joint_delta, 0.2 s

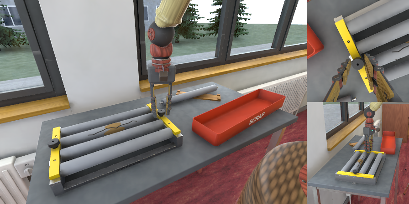R joints 3 10 36 98 0 36 33, 542 -25 934, 1 0 -100, 59 81 0, 37. Torso joints 244. Camera 141 354 1254, 68 -57 -46, -66 -75 -3

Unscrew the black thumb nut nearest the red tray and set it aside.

R499501500499496501804500
